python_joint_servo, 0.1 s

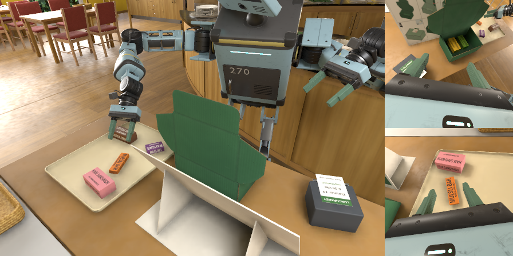R joints 131 66 -120 102 -133 29 57, 641 -379 886, 76 13 -63, 16 -99 -1, 63. L joints 81 63 -20 120 -84 78 -4, 497 263 1090, 48 -60 -64, -78 -62 0, 91. Torso joints 376. Base. Camera 1250 176 1419, -77 -33 -54, -37 93 -3
right.servo_j([2.279, 1.155, -2.095, 1.786, -2.322, 0.509, 0.992])
right.gripper.move(0.063)
left.servo_j([1.416, 1.100, -0.342, 2.091, -1.467, 1.363, -0.063])
left.gripper.move(0.091)
torso.move(0.376)
base.move(0.000, 0.000, 0.000)

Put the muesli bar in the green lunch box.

right.servo_j([2.244, 1.132, -2.084, 1.753, -2.344, 0.489, 1.012])
right.gripper.move(0.060)
left.servo_j([1.417, 1.099, -0.343, 2.089, -1.468, 1.364, -0.063])
